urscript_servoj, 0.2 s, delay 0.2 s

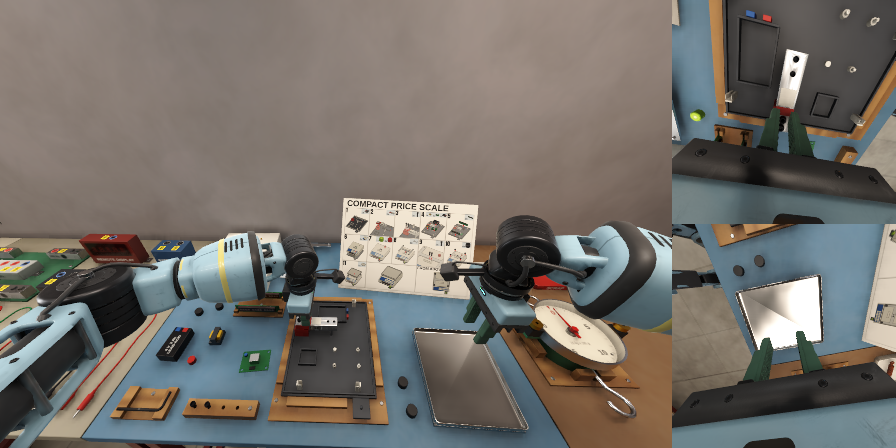R joints 94 59 -84 120 -92 92 150, 388 -265 185, 0 1 -100, 100 1 0, 33. L joints 85 24 -88 89 77 -86 -25, 471 90 80, -1 -1 -100, -100 2 0, 14. Torso joints 506. Base. Camera 117 3 601, 84 3 -55, 3 -100 0
servoj([1.6484, 1.0232, -1.4646, 2.0925, -1.6085, 1.6048, 2.6252]) # right
rq_move(178) # right
servoj([1.4885, 0.4154, -1.5346, 1.5596, 1.3386, -1.4931, -0.4445]) # left
rq_move(224) # left
set_torso([0.506])
set_base([0.000, 0.000, 0.0000])

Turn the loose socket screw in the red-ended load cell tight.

servoj([1.6514, 1.0240, -1.4626, 2.0948, -1.6074, 1.6066, 2.6268]) # right
rq_move(179) # right
servoj([1.4695, 0.4134, -1.5000, 1.5513, 1.3163, -1.5162, 0.1544]) # left
